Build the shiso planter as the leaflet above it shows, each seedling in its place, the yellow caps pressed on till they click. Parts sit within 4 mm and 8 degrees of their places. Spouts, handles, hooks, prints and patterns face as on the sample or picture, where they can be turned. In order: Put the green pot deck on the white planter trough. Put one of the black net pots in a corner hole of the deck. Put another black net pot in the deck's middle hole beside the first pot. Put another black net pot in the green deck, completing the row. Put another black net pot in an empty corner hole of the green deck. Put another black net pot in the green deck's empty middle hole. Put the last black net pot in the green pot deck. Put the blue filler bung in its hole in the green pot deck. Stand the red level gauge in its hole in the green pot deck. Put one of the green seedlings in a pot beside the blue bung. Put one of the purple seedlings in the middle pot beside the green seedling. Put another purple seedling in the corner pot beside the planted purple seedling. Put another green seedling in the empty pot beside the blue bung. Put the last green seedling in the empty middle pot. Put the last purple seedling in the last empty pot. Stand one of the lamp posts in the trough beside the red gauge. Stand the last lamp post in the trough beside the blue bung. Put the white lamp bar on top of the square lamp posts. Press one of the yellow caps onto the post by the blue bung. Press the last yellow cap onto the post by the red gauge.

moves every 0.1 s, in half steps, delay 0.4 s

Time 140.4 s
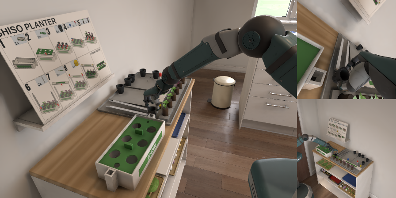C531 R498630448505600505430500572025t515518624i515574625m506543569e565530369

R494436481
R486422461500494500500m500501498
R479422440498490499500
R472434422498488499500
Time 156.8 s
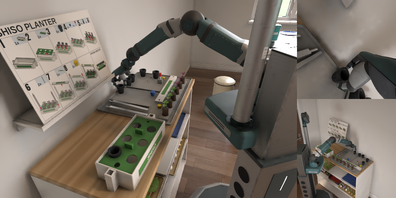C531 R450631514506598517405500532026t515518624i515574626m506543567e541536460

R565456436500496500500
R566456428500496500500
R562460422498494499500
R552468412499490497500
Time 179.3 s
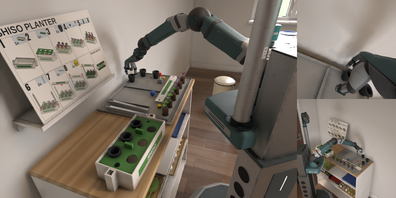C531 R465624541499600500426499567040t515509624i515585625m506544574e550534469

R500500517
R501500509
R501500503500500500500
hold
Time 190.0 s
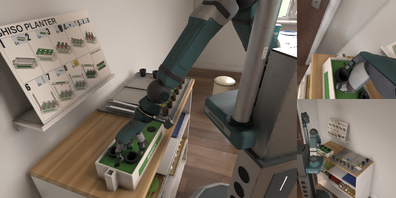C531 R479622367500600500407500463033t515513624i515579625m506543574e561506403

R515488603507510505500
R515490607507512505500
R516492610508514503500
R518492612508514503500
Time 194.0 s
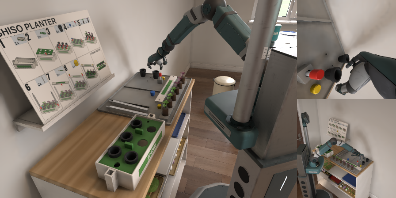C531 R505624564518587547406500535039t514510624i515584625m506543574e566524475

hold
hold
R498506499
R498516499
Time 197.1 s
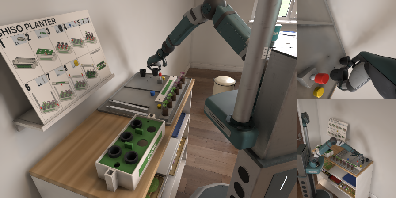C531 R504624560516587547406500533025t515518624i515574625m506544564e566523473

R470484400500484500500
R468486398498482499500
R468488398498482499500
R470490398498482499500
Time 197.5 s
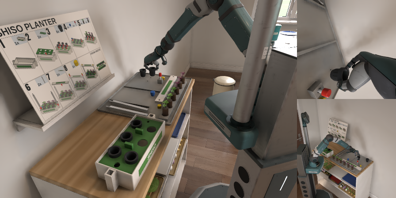C531 R498616541512587549403500524026t515518624i515574625m506544563e567513461

R472490394500482500500
R474490393500480500500
R478490395498480499500
R480488393498480499500
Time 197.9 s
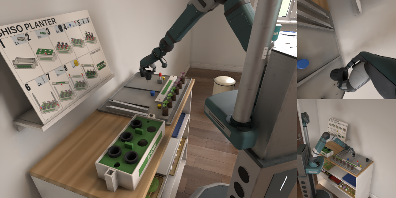C531 R492613519505586550401500511026t515518624i515574625m506544563e569506451

R482490394500480500500
R485490393500480500500
R487490392498480499500
R492490391498478499500
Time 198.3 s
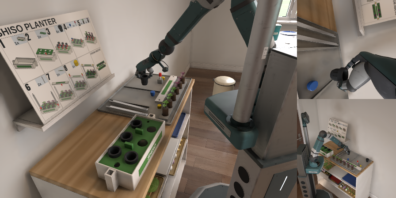C531 R487611497498586550400500496026t515518624i515574625m506544563e571502442

R494490392500478500500
R496490392500478500500
R496490390498476499500
R499490389498476499500
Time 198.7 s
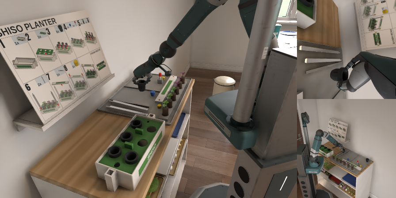C531 R485608471490586549402500479026t515518624i515574625m506544563e576498431

R503490391498476499500
R503490389500476500500
R505492389498474499500
R505494389498474499500
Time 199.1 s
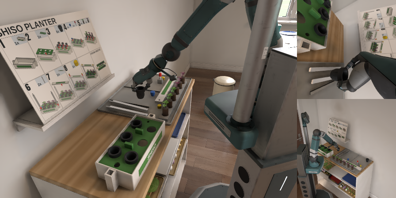C531 R484606451482586547407500464026t515518624i515574625m506544563e580496426

R506496388497474501500
R506498388497474501500
R507502390498474499500
R507508396498476499500
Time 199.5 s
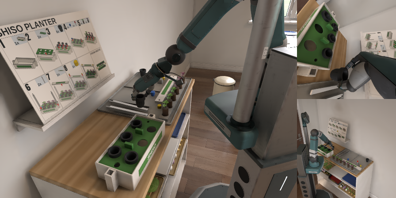C531 R485604429474586543415500448026t515518624i515574625m506544563e584494421

R505514406500478500500
R505520421500482500500
R504526434498486499500
R504530453498490499500
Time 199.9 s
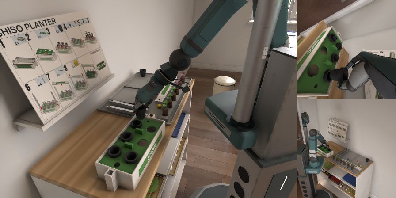C531 R487604406466586537426500433026t515518624i515574625m506544563e586494417

R502532471
R501524485
R500514494499498502500
hold
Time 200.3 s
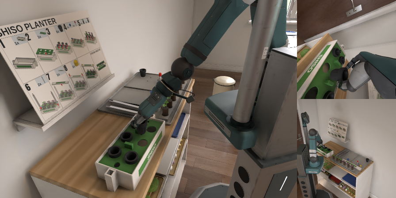C531 R488608389462587532436500423026t515518624i515574625m506544563e581495413

R503502499
hold
R500500500
hold
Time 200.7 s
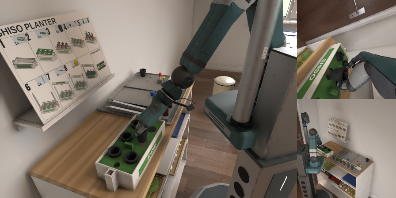C531 R488613385460586531438500421026t515518624i515574625m506544563e577497411

hold
R502508501
R502518501
R500530500
R500536500
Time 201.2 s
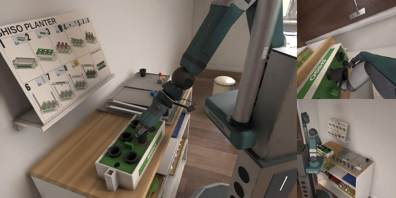C531 R488613385460586531438500421026t515518624i515574625m506544563e577497411

R501534498
R501528498
R500520500
R500514500
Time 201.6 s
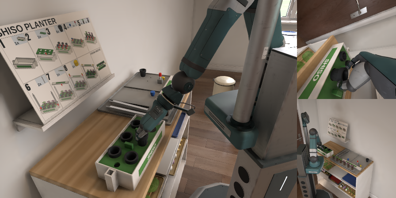C531 R488618385460586531438500421026t515518624i515574625m506544563e574498410

hold
hold
hold
Rt500505499i500495499
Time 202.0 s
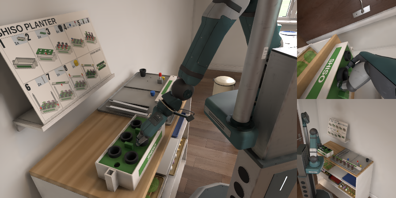C531 R488624385460586531438500421026t515518624i515574625m506544563e568501408

Rt499500500i500499500
Rt500498500i500502500
Rt500496500i500504500
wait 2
Ri500501500m500499505
Ri500501500m500499507
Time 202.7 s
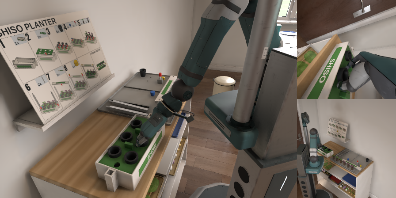C531 R488624385460586531438500421028t515517624i515575625m506544563e568501408

Rm500499507
Rm500500506
hold
hold
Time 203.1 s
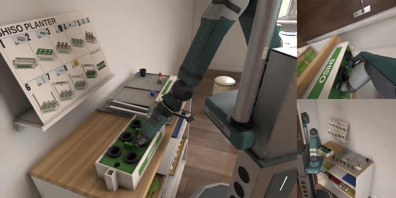C531 R488624385460586531438500421032t515514624i515579625m506544566e568501408

R502490501m500500501
R501478503t500495500i500505500m500500501
R500468511500504500500
R500466525499508497500
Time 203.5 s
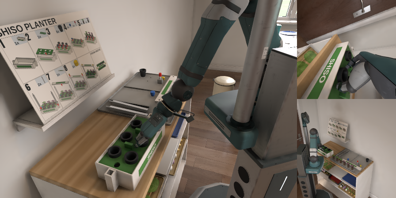C531 R488624385460586531438500421032t515514624i515579625m506543573e568501408

R498472552497516497500
R497482580497522497500
R498488597497528497500
R496494607494530498500
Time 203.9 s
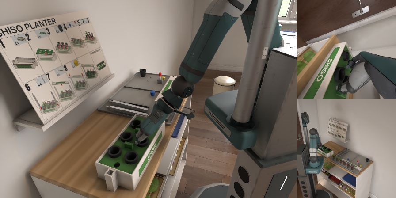C531 R488620386461587531438499422037t515511624i515583625m506543574e571500409

R496498613496532499500
R495500615495532496500
R497500616495534496500
R497502618494534498500
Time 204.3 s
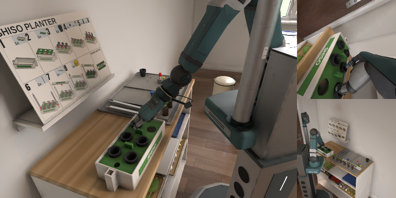C531 R488616401468588534426499433039t515509624i515584625m506543574e576497415

R497504618496532499500
R497504618496532499500
R499504616496532499500
R498504618496532499500
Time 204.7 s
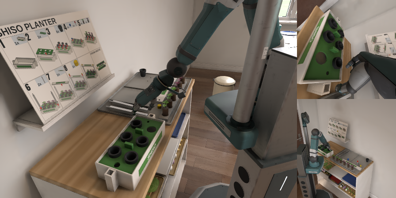C531 R487616427480591537410499455040t515509624i515584625m506543574e575497422

R498506618496532501500
R499506616496530501500
R501506617496530501500
R501506617496528501500
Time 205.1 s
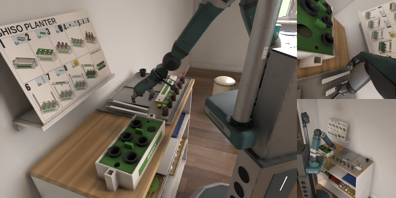C531 R486616448489592537403498475040t515509624i515584625m506543574e573498427

R499508616496528501500
R499508616496526501500
R499506616496526501500
R501506617496524501500
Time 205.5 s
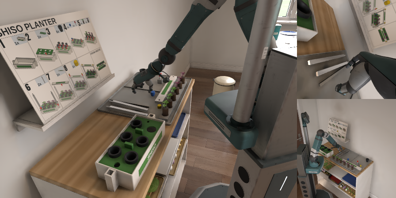C531 R485618472497594534400498498040t515509624i515584625m506543574e569501435

R502506615496524501500
R500508613495522502500
R500508613497522503500
R502506615497522503500
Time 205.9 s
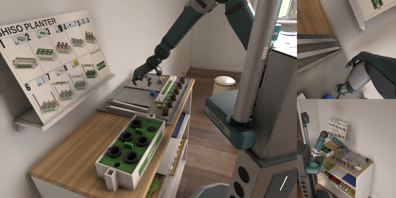C531 R485619496504595530402498518040t515509624i515584625m506543574e565506445

R502506613495520502500
R500506613496520501500
R500508613497518503500
R501508611497518503500
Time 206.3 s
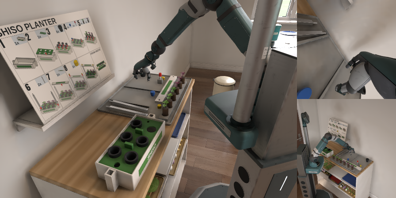C531 R484621519508596525406499535040t515509624i515584625m506543574e561514457

R501506604497516503500
R501506598497516503500
R500506585497512503500
R500504572499510502500
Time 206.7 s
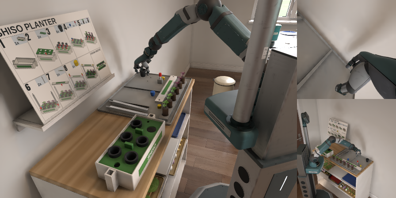C531 R483623546511598519413500550040t515509624i515584625m506543574e557528472

R501502558499508502500
R502502543499506502500
R503502529499504502500
R500500517
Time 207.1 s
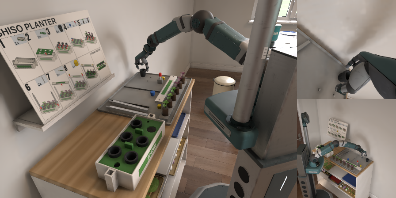C531 R483624564511598515419501559040t515509624i515584625m506543574e556540479

R499500508
R501500504502500501500
hold
hold
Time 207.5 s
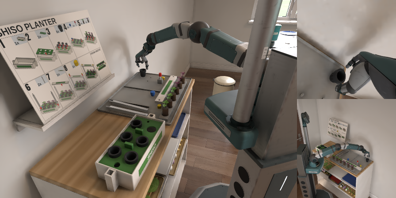C531 R483624574511598513422501563040t515509624i515584625m506543574e555551484

hold
R498506499
R500516500
R500524500
